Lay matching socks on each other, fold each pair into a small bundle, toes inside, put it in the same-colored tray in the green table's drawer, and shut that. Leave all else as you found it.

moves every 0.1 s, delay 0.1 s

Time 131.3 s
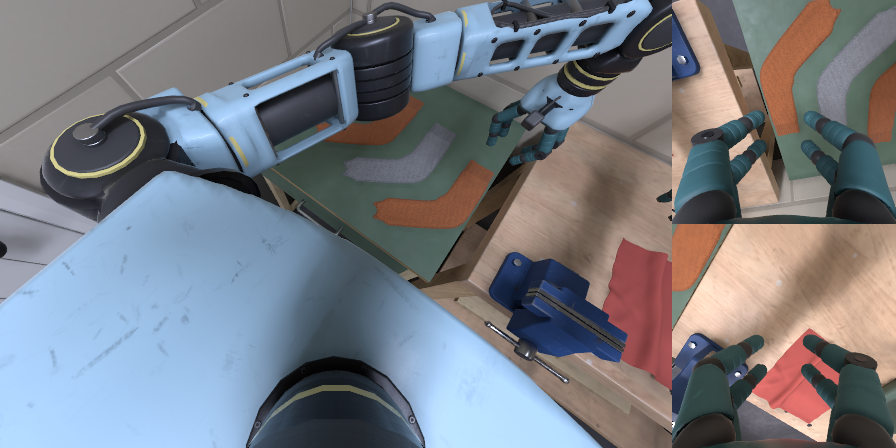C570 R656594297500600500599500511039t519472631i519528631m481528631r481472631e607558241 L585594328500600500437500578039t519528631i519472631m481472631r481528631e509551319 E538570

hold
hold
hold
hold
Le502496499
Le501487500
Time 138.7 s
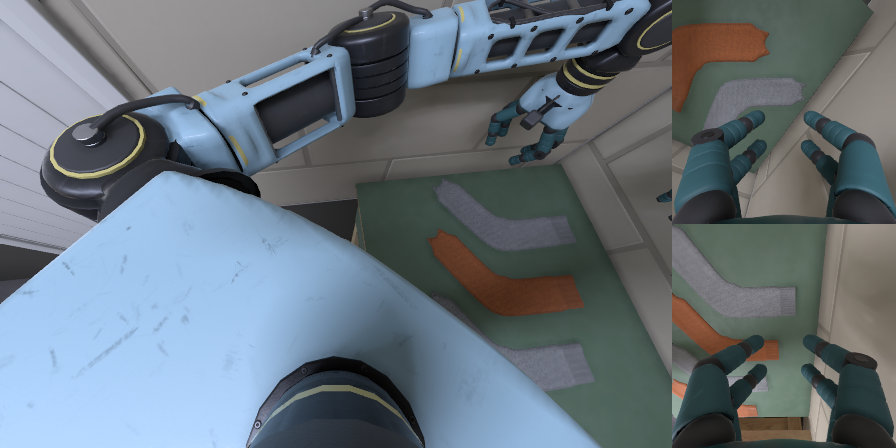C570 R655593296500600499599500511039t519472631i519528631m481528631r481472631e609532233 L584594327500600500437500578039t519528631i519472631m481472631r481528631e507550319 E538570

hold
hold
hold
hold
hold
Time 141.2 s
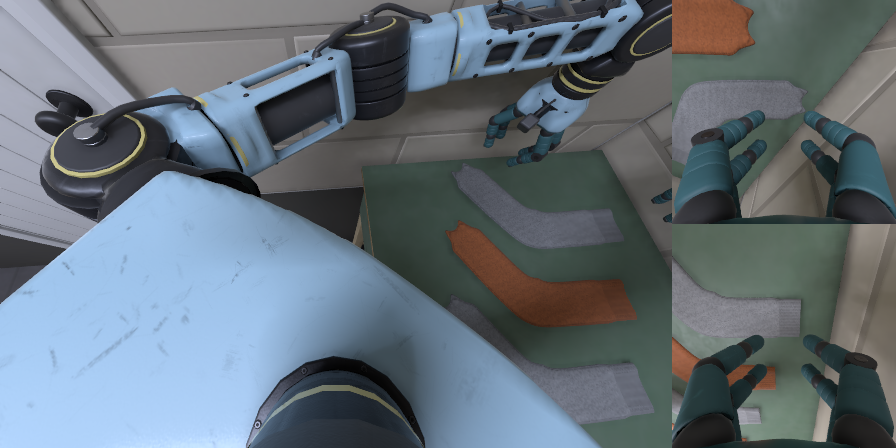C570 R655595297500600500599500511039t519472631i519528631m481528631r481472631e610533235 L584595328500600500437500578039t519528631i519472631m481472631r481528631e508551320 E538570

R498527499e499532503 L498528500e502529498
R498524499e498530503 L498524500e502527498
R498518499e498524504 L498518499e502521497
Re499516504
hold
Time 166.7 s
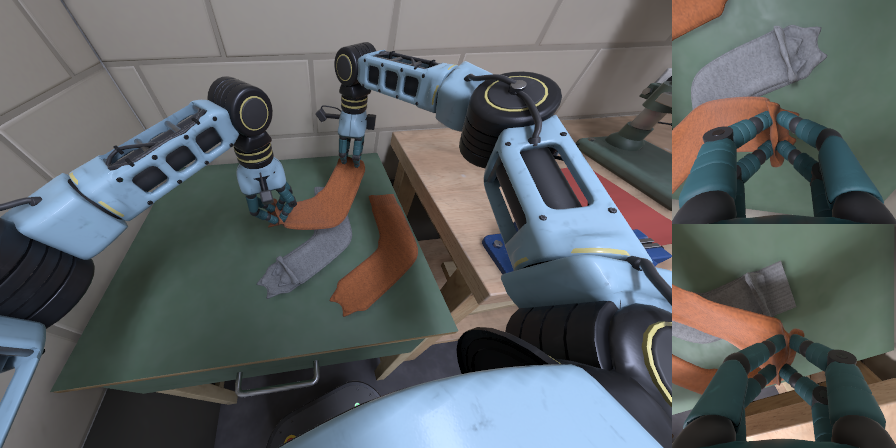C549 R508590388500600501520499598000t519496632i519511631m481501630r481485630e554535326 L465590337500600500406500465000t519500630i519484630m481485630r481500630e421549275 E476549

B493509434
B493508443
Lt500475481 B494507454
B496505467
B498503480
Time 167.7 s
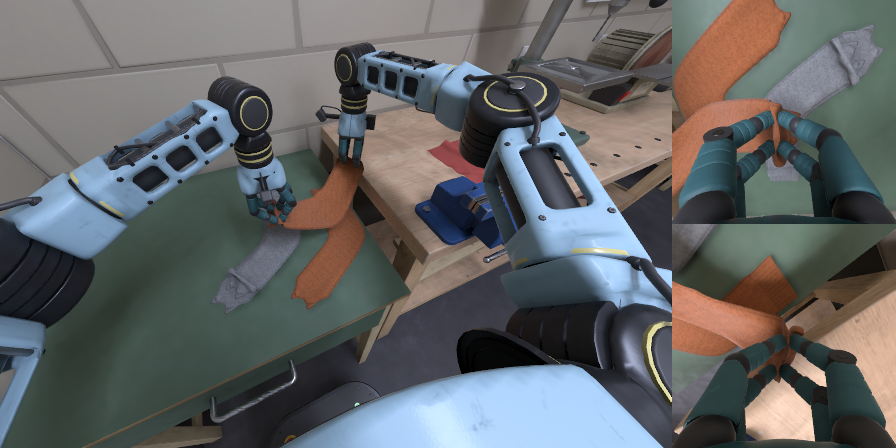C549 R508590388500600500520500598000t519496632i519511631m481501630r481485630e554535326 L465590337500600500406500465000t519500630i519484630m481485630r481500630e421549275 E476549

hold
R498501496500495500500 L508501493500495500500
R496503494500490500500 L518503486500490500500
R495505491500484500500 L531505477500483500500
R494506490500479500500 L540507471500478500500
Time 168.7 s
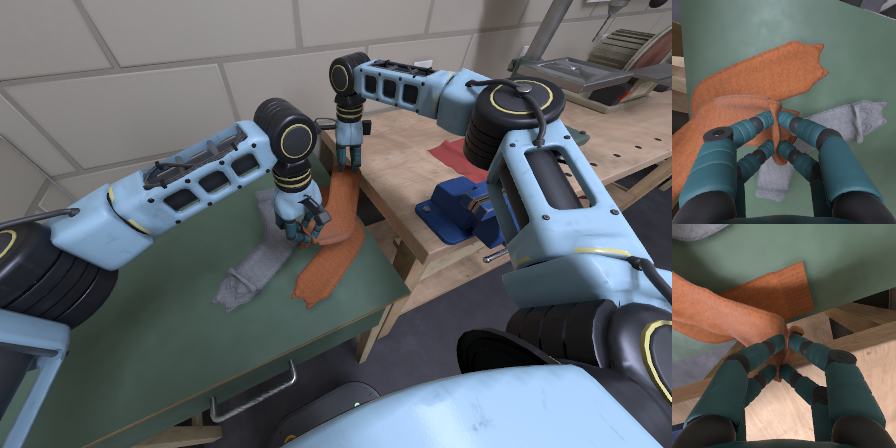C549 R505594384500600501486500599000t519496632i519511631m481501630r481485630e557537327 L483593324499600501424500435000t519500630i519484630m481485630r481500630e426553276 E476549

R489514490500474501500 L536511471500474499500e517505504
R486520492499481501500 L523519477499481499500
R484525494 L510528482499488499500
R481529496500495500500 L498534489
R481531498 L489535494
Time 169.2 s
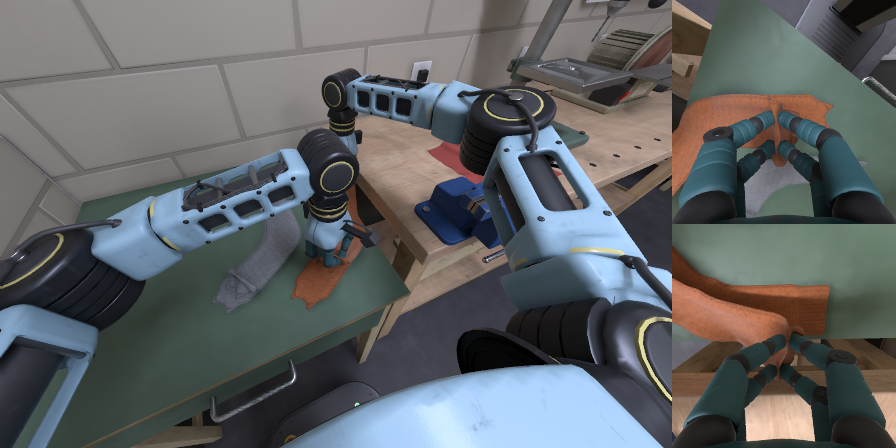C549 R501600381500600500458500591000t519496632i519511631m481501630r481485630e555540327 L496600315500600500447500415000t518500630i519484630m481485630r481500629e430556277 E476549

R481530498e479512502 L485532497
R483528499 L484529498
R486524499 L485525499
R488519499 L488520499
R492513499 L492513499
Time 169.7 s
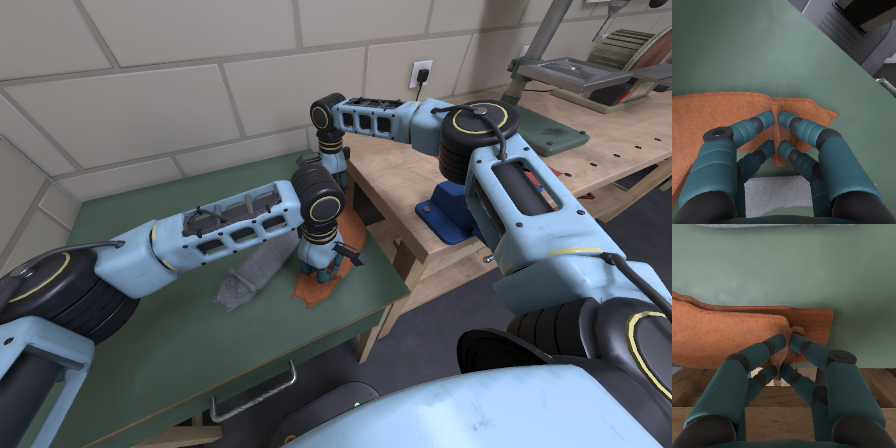C549 R494612381500600500456500590000t519496632i519511631m481501630r481485630e549544328 L492612313500600500448500414000t518500630i519484630m481485630r481500629e426562275 E476549

L495507499
hold
hold
hold
hold
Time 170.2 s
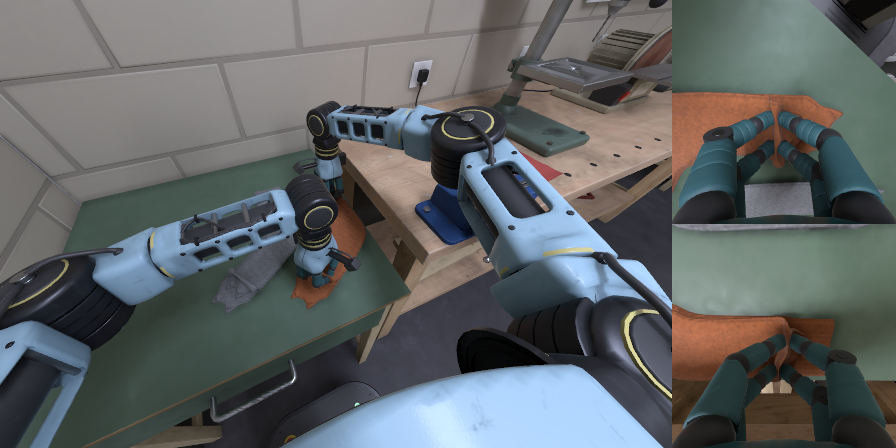C549 R492615381500600500456500590000t519496632i519511631m481501630r481485630e547546328 L490615313500600500448500414000t518500630i519484630m481485630r481500629e424564275 E476549

hold
Rt500531478 Lm500540472
Rt500521486i500467478m500474479r500530482 Lt500485488i500531481m500531481r500475479
Rt500496497i500493494m500502496r500507496 L500499499t500509499i500508496m500508496r500503497
Rt500475500i500517500m500527501r500486501 Lt500529502i500487501m500487501r500528502
Rt500472500i500522500m500531501r500481502 Lt500530502i500481502m500482501r500533502
Rt500474500i500525501m500530501r500479502 Lt500527502i500479503m500479502r500533502
Rt500489500i500513501m500515500r500489501 Lt500511500i500489501m500489501r500516500
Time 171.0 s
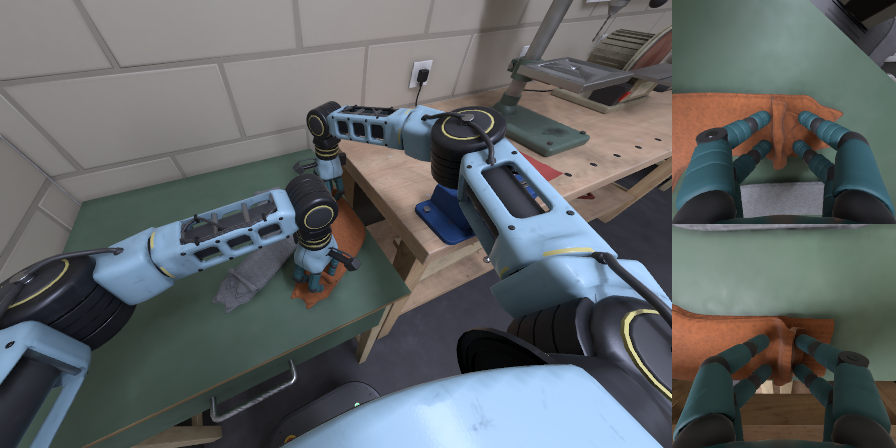C549 R492615381500600500456500590035t519473631i519524631m481524631r481474631e547546328 L490615313500600500448500414036t518527631i519474631m481474631r481523631e424564275 E476549

Rt500498500i500504500m500505500r500496500 Lt500503500m500496500r500505500
Lt500499500r500499500
R500494498m500499500 L499494499
R500487498t500501500 L499487499
R500475496 L498475498
R499466493 L495465498
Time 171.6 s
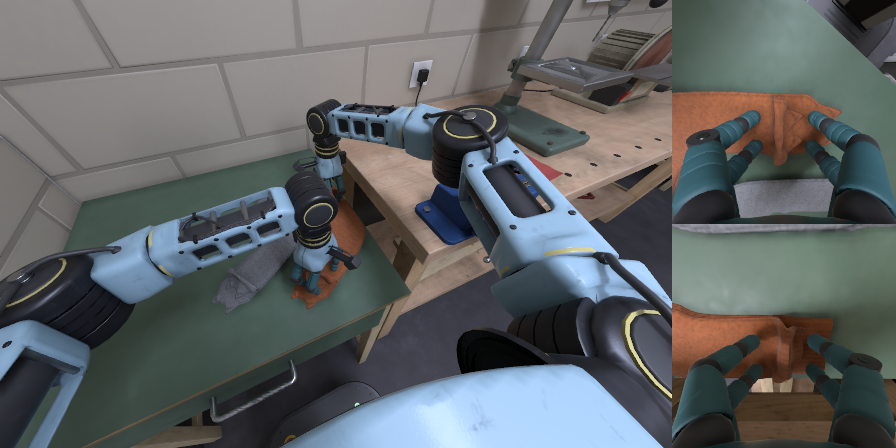C549 R492613381500600500456500590049t519467631i519532631m481533631r481468631e547546328 L490613313500600500448500414049t518533631i519468631m481467631r481533631e424563275 E476549

R498464482500503500500 L485460500501498500500e489479499
R497469469500507500500 L473460502500495500500
R496478457500514500500 L463465505500490501500
R495487449499521500500e523481495 L456471506500486501500
R495493442499526500500e521483495 L451475507500483501500e469485487
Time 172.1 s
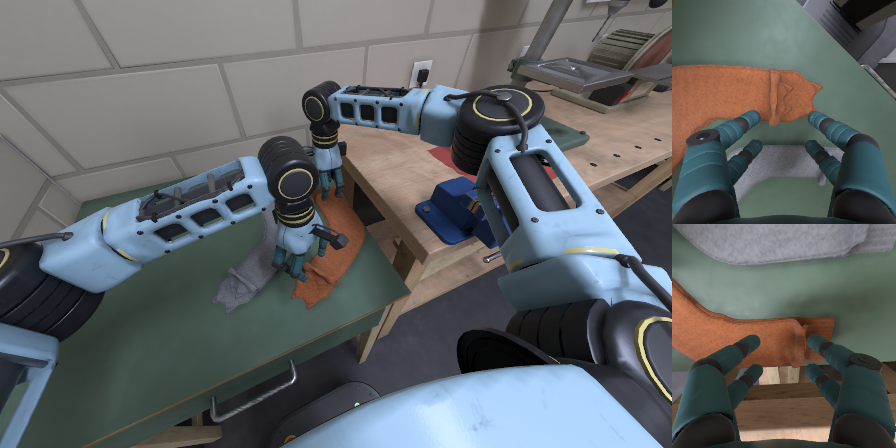C549 R491602372499600501464499593048t519468631i519532631m481533631r481468631e553539327 L482599314500600500453500411048t518532631i519468631m481467631r481533631e419557274 E476549

R494496436499528500500e514488497 L445476508500482500500e466480483
R494497432499528499500e517487494 L441475509500482500500e465479482
R494498429499528500500e514487494 L438475509500482500500
R494498428499528500500 L438475509500482501500
R495499428498529500500 L438475509500482501500e475484481
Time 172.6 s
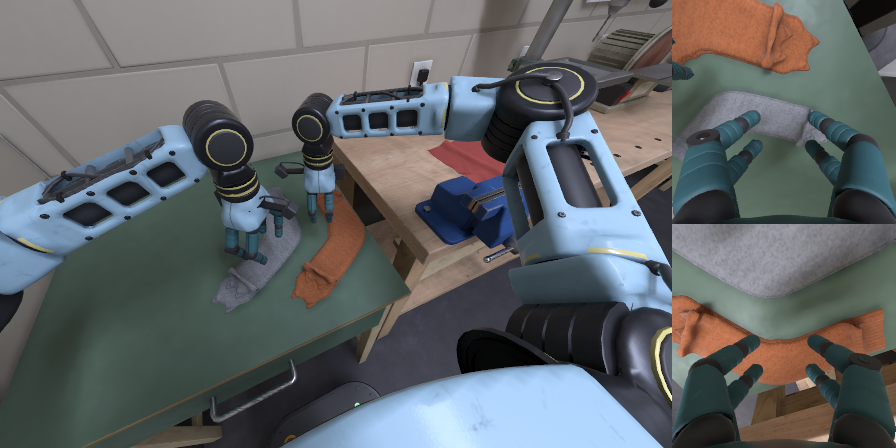C549 R490600349500600502499498600048t519468631i519532631m481533631r481468631e561533325 L461590318500600500475500403048t518532631i519468631m481467631r481533631e407550267 E476549

R495498428498528500500 L438474509500482501500e477480480
R494498428498528500500 L438475509500482501500e480479481
R495498431498526500500 L441476508500483500500
R495499436499525500500 L446478507500484500500
R496499447499521500500 L455481506500487500500
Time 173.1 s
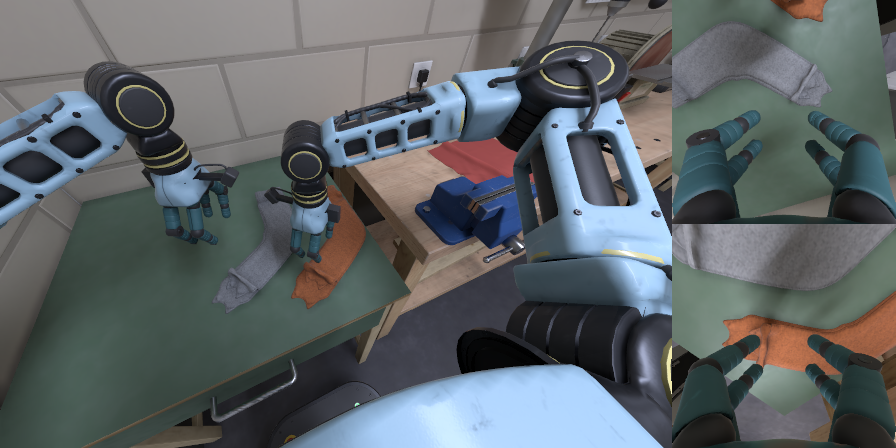C549 R488600322500600501534499594048t519468631i519532631m481533631r481468631e563527323 L437581322500600500499500400048t518532631i519468631m481467631r481533631e398544260 E476549

R497499458499517500500 L464485505500489501500
R498500473 L477490503
R500500485499506500500
hold
hold
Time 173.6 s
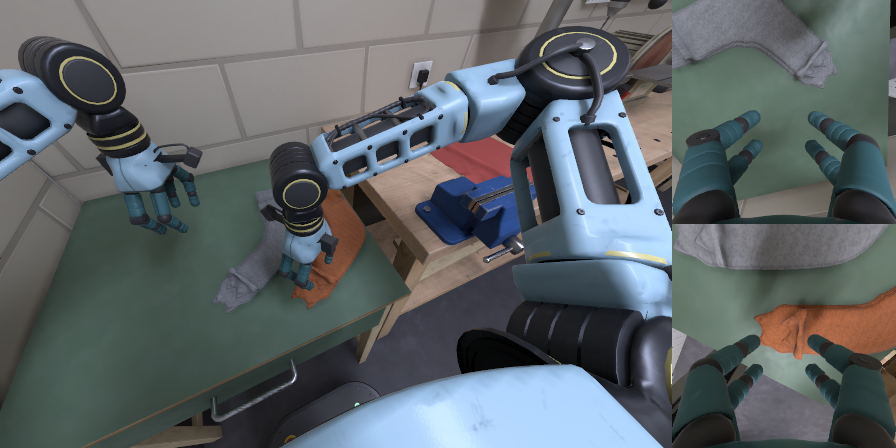C549 R487600309500600500551500586048t519468631i519532631m481533631r481468631e560525323 L426576323500600500510500401048t518532631i519468631m481467631r481533631e395542256 E476549

hold
hold
R500499499
hold
L501500499
R500499500 L502500499
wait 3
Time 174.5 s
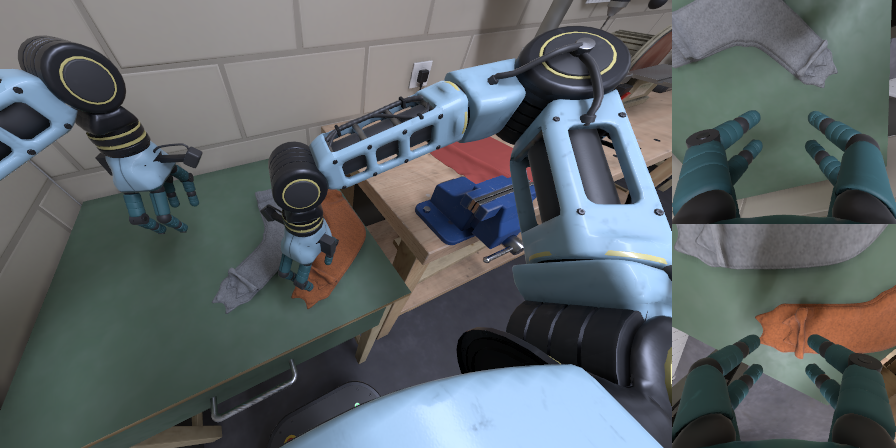C549 R487600309500600500551500586048t519468631i519532631m481533631r481468631e559524323 L426576323499600500510500401048t518532631i519468631m481467631r481533631e395542256 E476549

hold
R501508499
R501517499
R501529500
R500536500500499500500e490512506
R500536500
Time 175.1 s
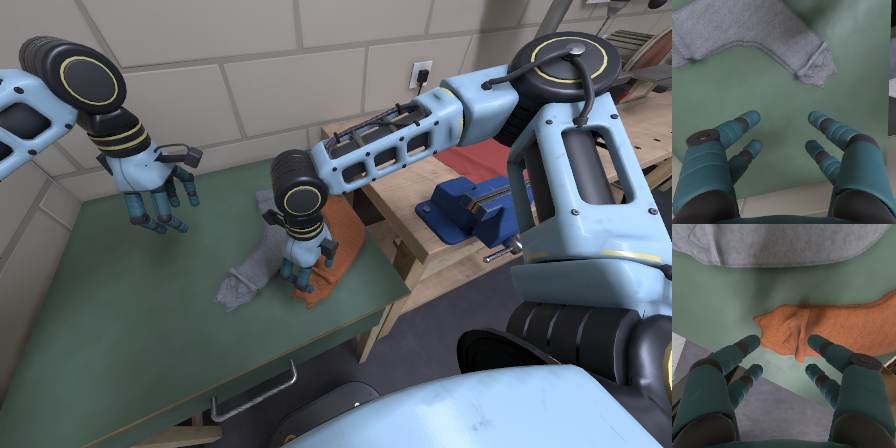C549 R487604309500600500551500586048t519468631i519532631m481533631r481468631e559526323 L426576323499600500510500401048t518532631i519468631m481467631r481533631e395542257 E476549

R500531500
R500522499
R501516499
R501511499
R501508499
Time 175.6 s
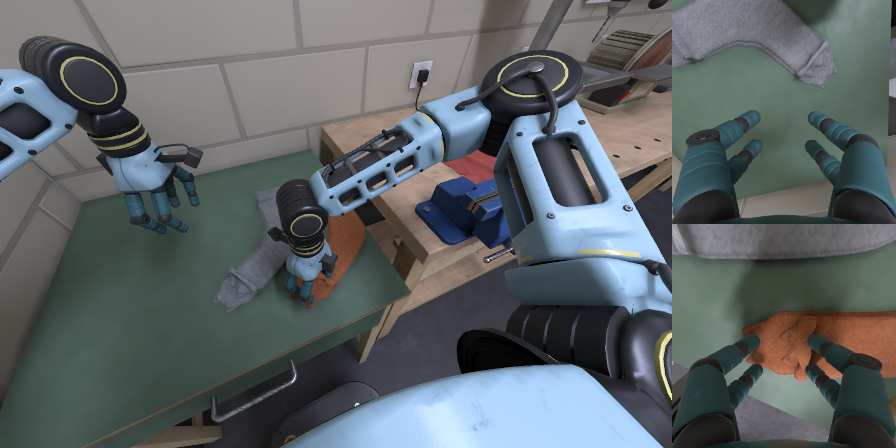C549 R487615310500600500551500586048t519468631i519532631m481533631r481468631e555530325 L426576323499600500510500401048t518532631i519468631m481467631r481533631e395542256 E476549

R501505499
hold
hold
hold
R501501500t500505500i500495500m500495500r500505500
R501501501
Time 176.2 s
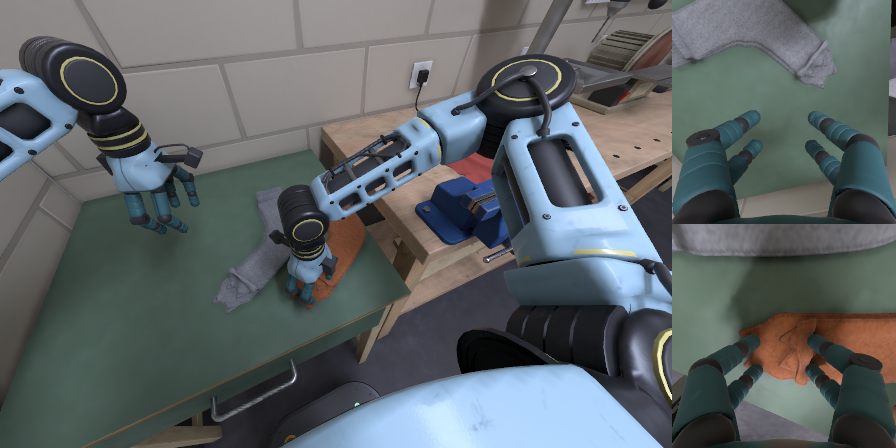C549 R487617310500600500551500586048t519468631i519532631m481532631r481468631e555531325 L426576323500600500510500401048t518532631i519468631m481467631r481533631e395542257 E476549

R502501502t500505500r500505500
R502501502t500505500i500495500m500495500r500505500
R502501502t500505500r500505500
R502501502t500505500i500496500m500496500r500505500
R502501502t500505500i500496500m500495500r500505500
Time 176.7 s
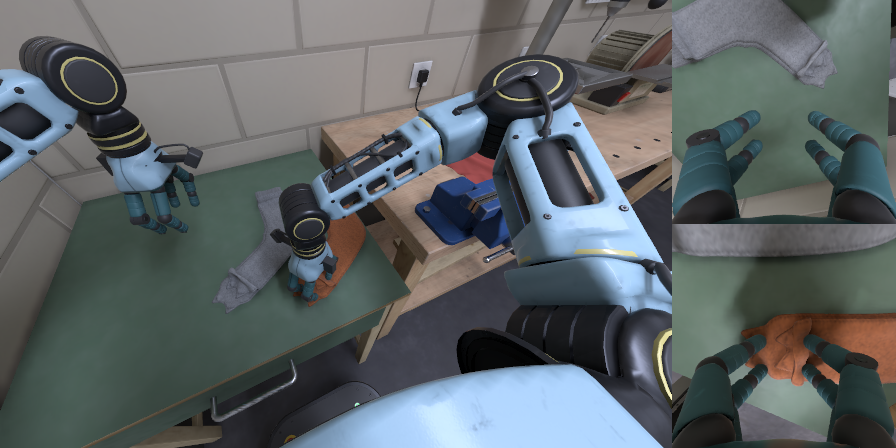C549 R487617311500600500551500586036t519475631i519528631m481528631r481474631e555531326 L426576323499600500510500401048t518532631i519468631m481467631r481533631e395542257 E476549

R502501502t500505500i500496500r500505500
R502501502t500505500i500496500m500496500r500505500
R503501502t500505500i500501500m500496500r500505500
R503501502t500505500m500496500r500505500
R503501502t500505500m500496501r500505500
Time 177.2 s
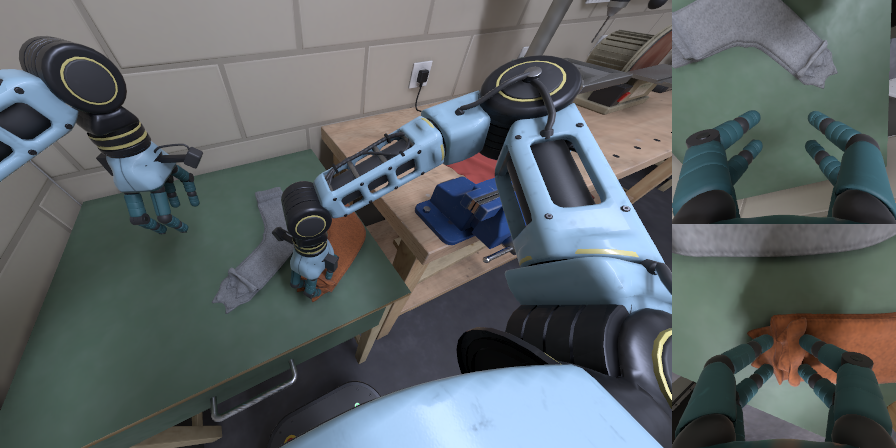C549 R488617312500600500551500586025t519482631i519523631m481523631r481481631e557531326 L426576323500600500510500401048t518532631i519468631m481467631r481533631e395542257 E476549

R502501502t500505500m500496501r500505500
R502501502t500505500i500502501m500496500r500505500
R502501502t500505500m500495500r500505500
R503502502t500505500m500495500r500505500
R503501503t500506500m500495500r500505500
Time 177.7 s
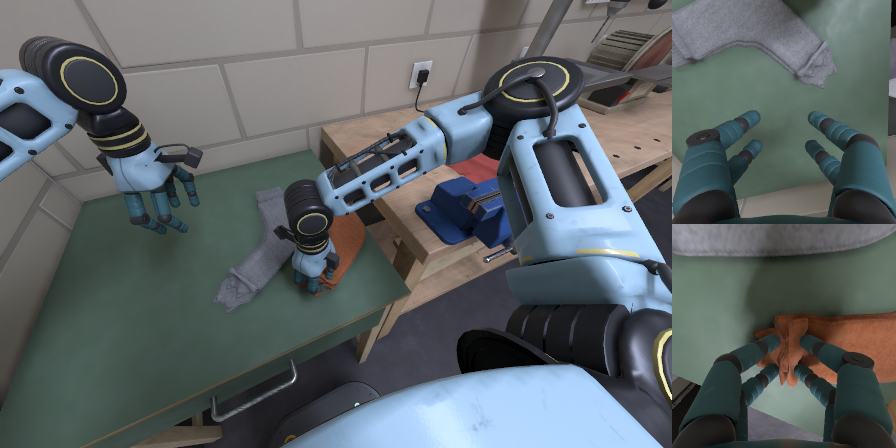C549 R489617313500600500550500586018t519490631i519524630m481519631r481487631e557532326 L426576323500600500510500401048t518532631i519468631m481467631r481533631e395542257 E476549

R503501503t500506500m500495500r500506500
R503502503t500506500m500495500r500506500
Rt500506500m500495500r500506500
R502502502m500495500r500507499
R502501501m500494500r500508499
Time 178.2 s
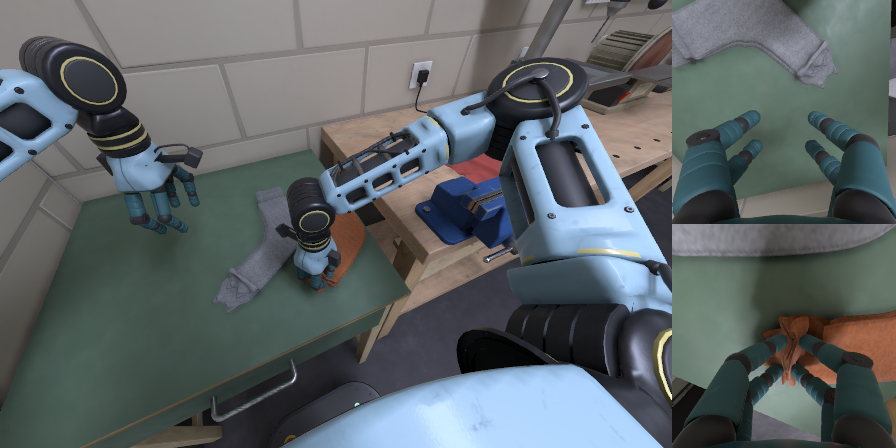C549 R489617314500600500550500586010t519497632i519524631m481514631r481492632e559532326 L426576323500600500510500401048t518532631i519468631m481467631r481533631e395542257 E476549

R503497503t500506497i500493499m500491497r500511495
R503492505498499501500t500517489i500475490m500474486r500528482
R504485508497498501500t500525481i500460478m500461472r500540467
R506477512495497501500t500525479i500459473m500457466r500543461
R509470520493494502500t500525480i500460475m500458467r500543462
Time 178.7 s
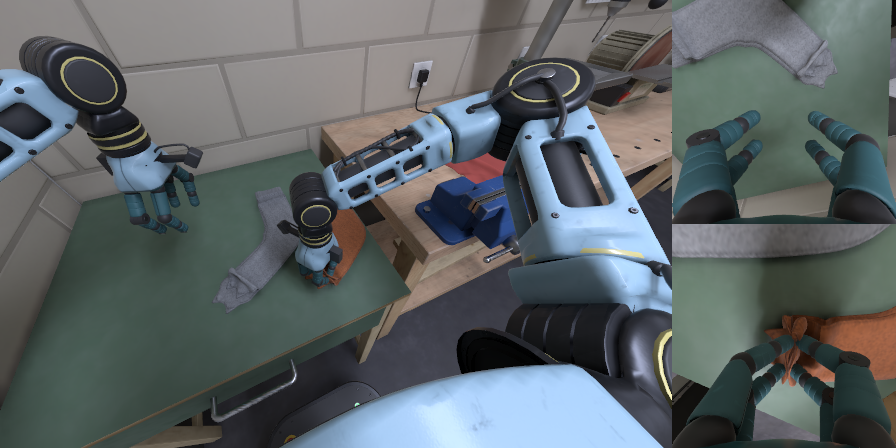C549 R490615315500600498550501587000t519503629i519520630m481512631r481494632e561532325 L426576323500600500510500401048t518532631i519468631m481467631r481533631e395542256 E476549

R512466528490492502500e524501495 L500499499
R515468538488489503500e524503495
R517473544486487504500
R519483548485486505500
R519493550484485506500
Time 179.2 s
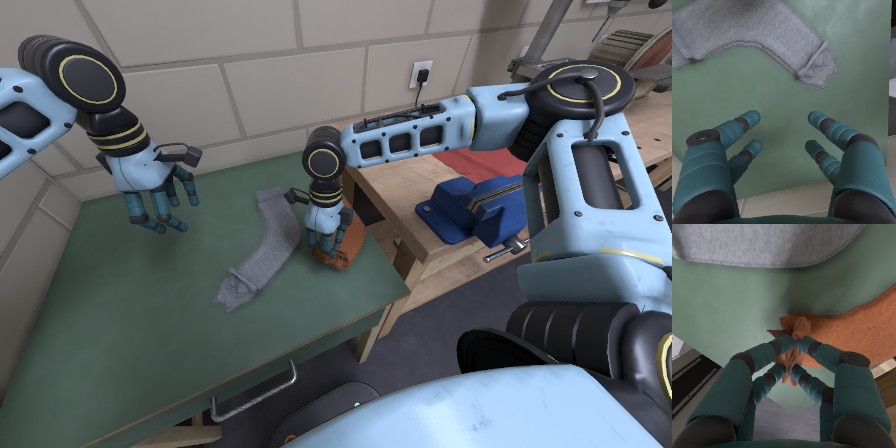C549 R494604326498599486540514590000t519503629i519519629m481512631r481495632e569532323 L426576323500600500510500401048t518532631i519468631m481467631r481533631e395542257 E476549

R519504550484484507500
R518513547484485507500
R516519539487487506500
R513522531490490505500
R509521522493492504500
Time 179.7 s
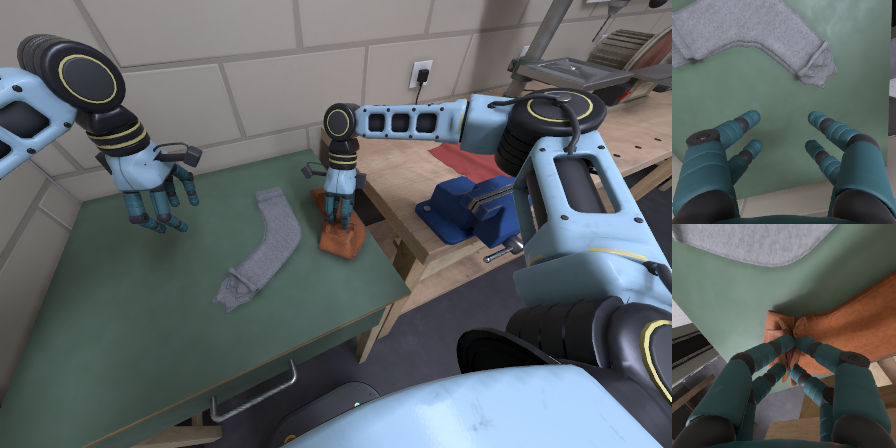C549 R501604345495593464521536591000t519503629i519519629m481512631r481494632e569540325 L426576323499600500510500401048t518532631i519468631m481467631r481533631e395542256 E476549

R507518516495494503500
R504513509
hold
hold
hold
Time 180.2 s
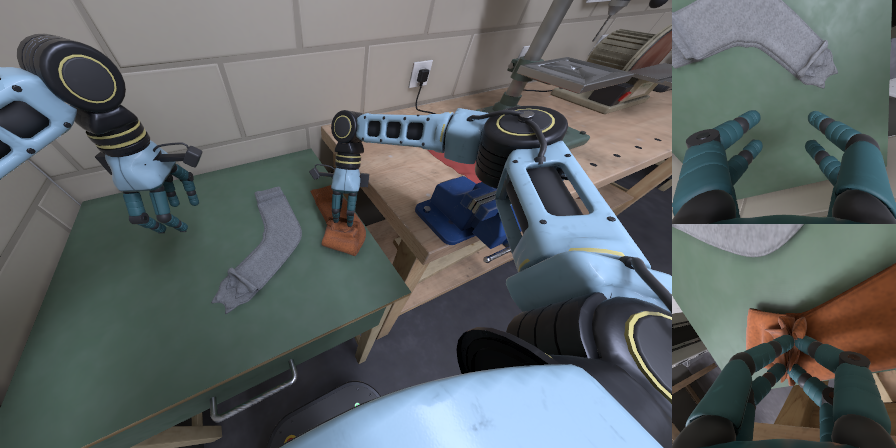C549 R503611351494590456512544589000t519503629i519519629m481511631r481494632e565545327 L426576323499600500510500401048t518532631i519468631m481467631r481533631e395542256 E476549

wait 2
Rt500521484i500463479m500462472r500539467
Rt500501495i500480491m500481488r500518486
Rt500476502i500505501m500511499r500485498
Rt500465502i500518502m500524500r500470499
Rt500463502i500523503m500528501r500467499
Rt500478500i500517502m500521501r500476500
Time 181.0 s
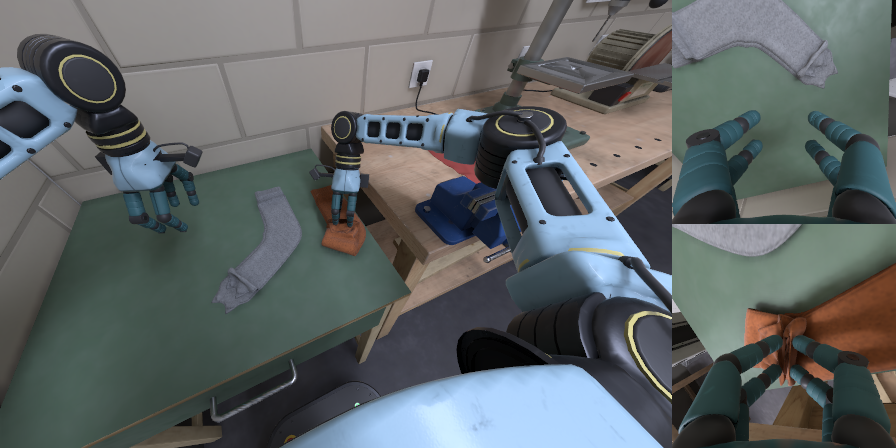C549 R503611351494590457512544589020t519484631i519520630m481518630r481485631e565545327 L426576323499600500510500401048t518532631i519468631m481467631r481533631e395542256 E476549

Rt500492499i500507500m500509500r500491499
Rm500502500r500499500
R500496499t500501500m500499500
R500490501
R500481504e495491500
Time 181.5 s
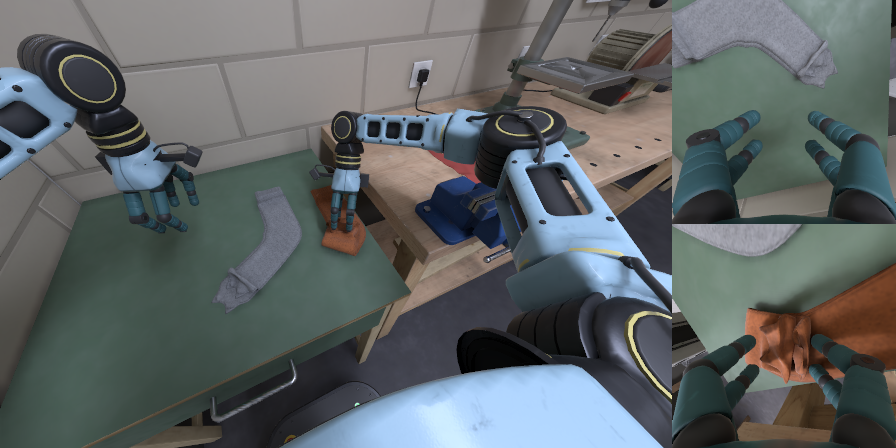C549 R503611351494590457512544589056t519463631i519536631m481537631r481463631e565545327 L426576323499600500510500401048t518532631i519468631m481467631r481533631e395542256 E476549

R499471509
R497467516502497500500
R493471524507492501500
R489479532512485502500
R485489538517479502500
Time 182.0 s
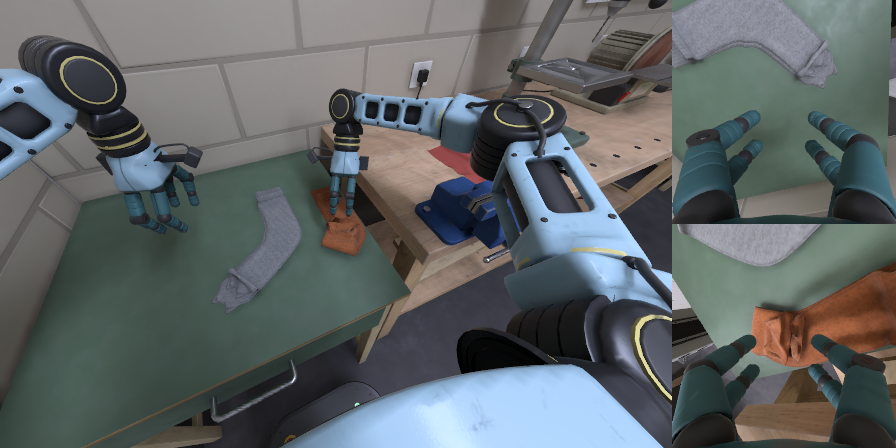C549 R502601357495591459508541591056t519464631i519536631m481536631r481464631e561542327 L426576323499600500510500401048t518532631i519468631m481467631r481533631e395542256 E476549

R483495542520475503500
R482498546522474503500
R481500547522474503500
R482500547521475502500e462503497
R484500542519478502500e466503497
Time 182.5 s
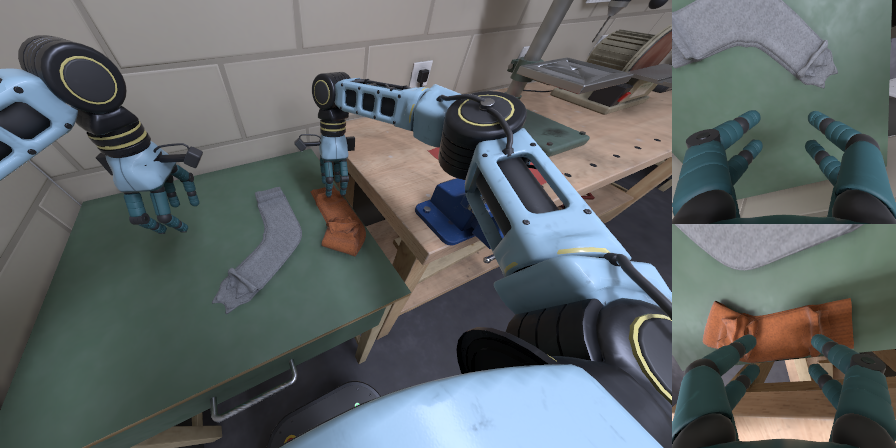C549 R496600375500598482477517596056t519464631i519536631m481536631r481464631e549541328 L426576323499600500510500401048t518532631i519468631m481467631r481533631e395542256 E476549

R487500534516482502500e472503498
R491500525512487501500
R495500514508492501500
hold
hold
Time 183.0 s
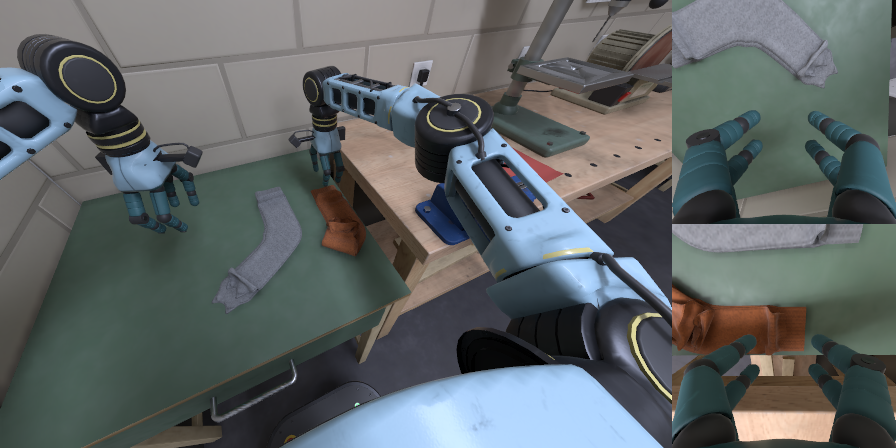C549 R491600386500600499458501591056t519464631i519536631m481536631r481464631e539542327 L426576323499600500510500401048t518532631i519468631m481467631r481533631e395542256 E476549

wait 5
R501500498
hold
hold
hold
R501508497t500505500i500495500m500495500r500505500
R501517496
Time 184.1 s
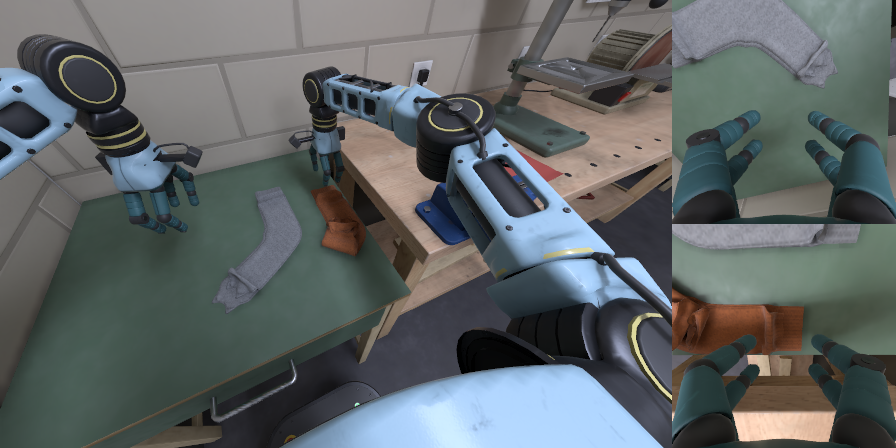C549 R491600387500600500457500590056t519464631i519536631m481536631r481464631e540542327 L426576323499600500510500401048t518532631i519468631m481467631r481533631e395542256 E476549

R501529495t500501500i500499500m500499500r500501500
R501536495t500508499i500488498m500488498r500512498
R501535495t500501500i500499500m500499500r500501500
R501530495t500508499i500488498m500488498r500512498
R501522496t500498501i500503501m500503501r500497501
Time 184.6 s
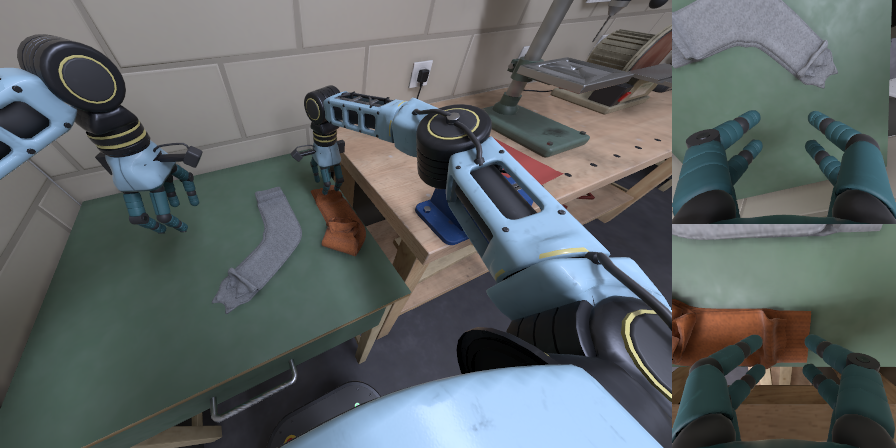C549 R491610386500600500457500590041t519471630i519528630m481528630r481472630e541546327 L426576323500600500510500401048t518532631i519468631m481467631r481533631e395542256 E476549

R501516497
R501511498
R501508498i500503500
Rr500498500
Rm500501500
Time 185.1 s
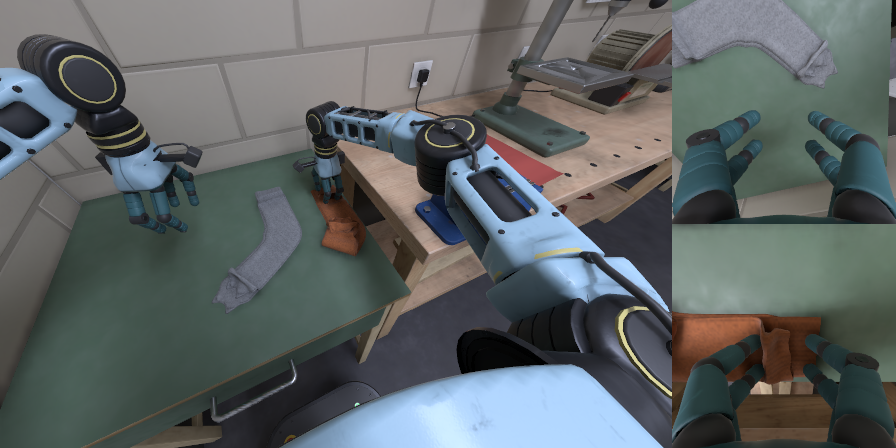C549 R492617385500600500457500590044t519470631i519530631m481530631r481470631e542549328 L426576323499600500510500401048t518532631i519468631m481467631r481533631e395542256 E476549

Rr500498500
R500502499t499498500
hold
hold
Rr500498501
hold
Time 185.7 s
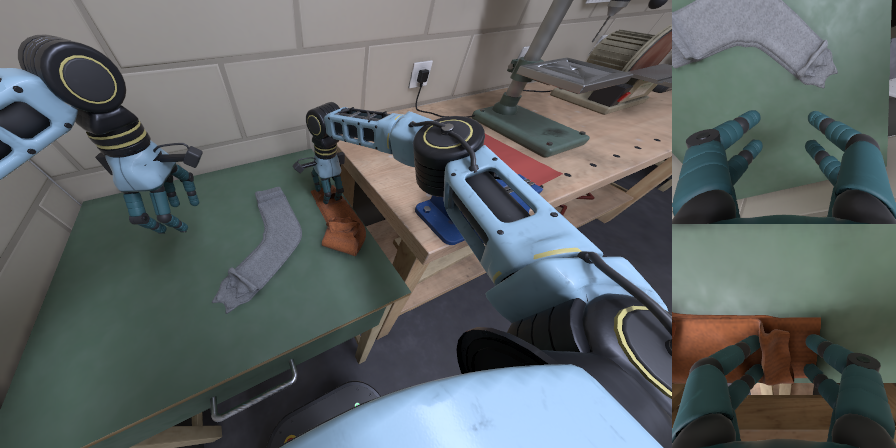C549 R491617385500600500457500590045t518469631i519531631m481531631r481470631e541549328 L426576323500600500510500401048t518532631i519468631m481467631r481533631e395542257 E476549

Rt500504500i500495500m500495500r500504501
R501502497t500505500
R502502496m500495500r500505500
R502502496t500505500i500495500m500495500r500505500
R502502497t500505500i500495500m500495500r500505500
R502502497t500505500i500495500m500495500r500505500
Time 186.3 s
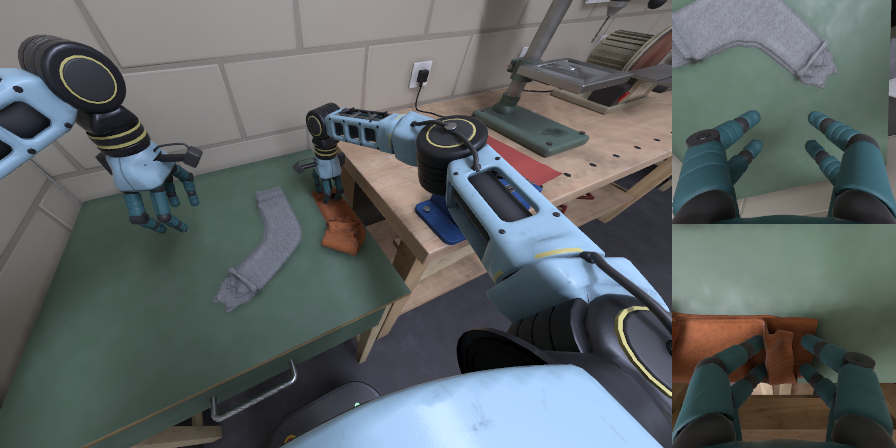C549 R492617384500600500457500590034t518474631i519525631m481525631r481474631e542549328 L426576323499600500510500401048t518532631i519468631m481467631r481533631e395542257 E476549

R502502496t500505500i500495500m500495500r500505500
R502502496t500505500i500495500m500495500r500505500e501496501
R502502496t500505500i500495500m500495500r500505500e502496500
R502502496t500505500i500495500m500495500r500505500
R502502496t500505500i500495500m500495500r500504500
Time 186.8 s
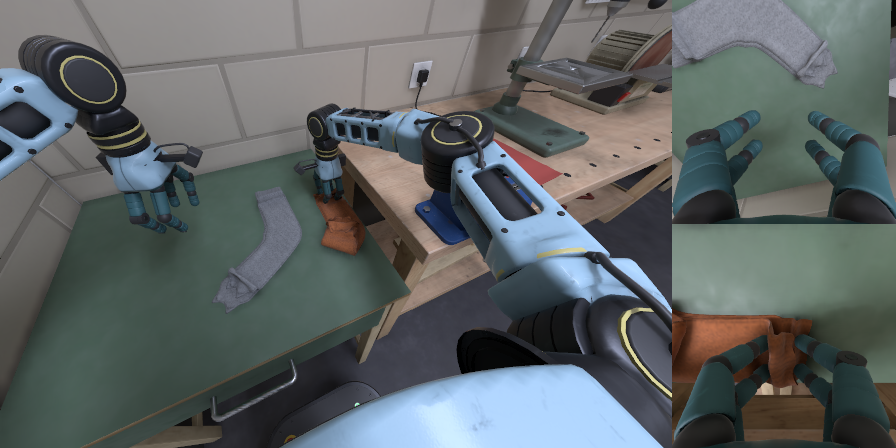C549 R492617383500600500457500590021t518481631i519518631m481518631r481480631e544548328 L426576323499600500510500401048t518532631i519468631m481467631r481533631e395542257 E476549

R502502496t500505500i500495500m500494500r500504500
R502502496t500505500i500495500m500494500r500504500
R502502496t500505500i500495500m500494500r500504500
R502502496t500505500i500495500m500494500r500504501
R502502496t500505500i500495500m500494500r500499501
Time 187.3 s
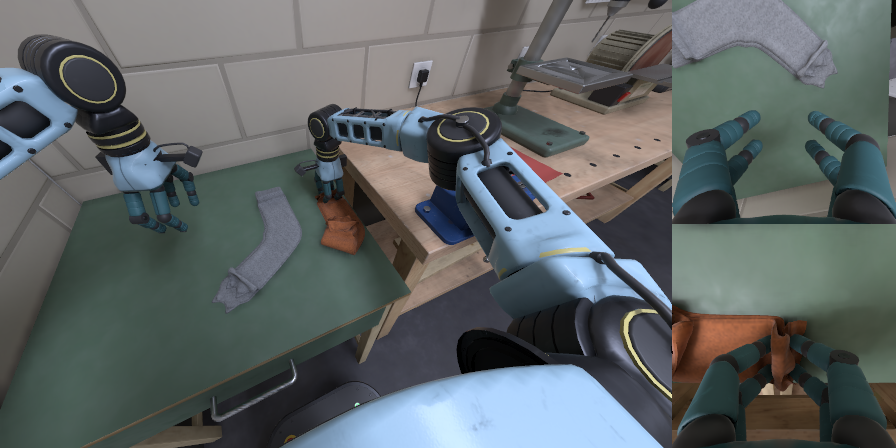C549 R493617382500600500457500590009t518487631i519512631m481511632r481485631e546547328 L426576323500600500510500401048t518532631i519468631m481467631r481533631e395542257 E476549

R502502496t500505500i500494500m500494499
R502502496t500506500i500494500m500493499r500498500
R502503495t500501500i500493499m500493499
R502503495i500497498m500493499
R502503495t501502499i500495498r500501500
